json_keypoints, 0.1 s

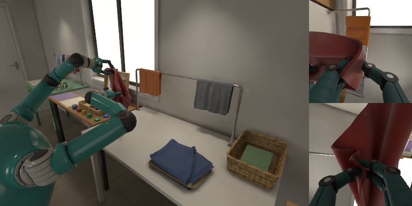R 627 25 357, 96 24 -17, -27 94 -21, 0, tips 0 -5 141, 12 6 144, -12 6 144. L 626 78 508, 94 2 -33, 33 -1 94, 0, tips 0 5 146, 12 -4 147, -12 -4 147. Base. Camera -14 -843 695, 70 61 -36, 66 -75 0
{"right": {"points": [512.1, -3.5, 377.0, 629.6, 15.3, 358.9, 624.2, 34.1, 354.6], "thumb": [0.0, -4.6, 141.0], "index": [11.5, 6.0, 143.7], "middle": [-11.5, 6.2, 143.7]}, "left": {"points": [512.8, 76.0, 547.3, 629.4, 78.1, 517.4, 622.9, 78.3, 498.5], "thumb": [0.0, 5.3, 145.6], "index": [11.5, -4.0, 146.5], "middle": [-11.5, -4.4, 147.3]}, "base": [0.0, 0.0, 0.000]}

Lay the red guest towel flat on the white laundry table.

{"right": {"points": [510.9, -17.0, 382.8, 628.6, -0.1, 363.3, 623.2, 18.0, 356.9], "thumb": [0.0, 16.4, 127.7], "index": [11.5, -11.6, 134.5], "middle": [-11.5, -11.9, 134.4]}, "left": {"points": [513.3, 75.6, 546.0, 629.6, 78.2, 514.7, 622.8, 78.3, 495.9], "thumb": [0.0, -27.4, 122.7], "index": [11.5, 21.4, 131.5], "middle": [-11.5, 22.9, 130.9]}, "base": [0.0, -0.1, 0.000]}
